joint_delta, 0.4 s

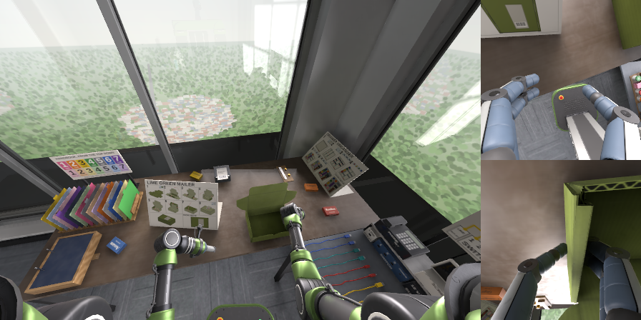R joints 4 8 74 -40 -63 -86, 571 -313 35, 25 4 -97, -17 99 0, 4, tips 0 4 144, 12 25 145, -12 24 145. L joints 10 -17 115 48 -98 66, 395 163 136, 30 -15 -94, -26 -96 7, 67, tips 0 42 145, 12 -41 147, -12 -41 147. Torso joints 762. Base. Camera 116 -2 973, 73 -2 -69, -2 -100 0

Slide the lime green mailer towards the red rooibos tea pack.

R499500501500499501507t500496500i500504500m500504500 L500500500500500500501t500500501i500500501m500500500 B500500500
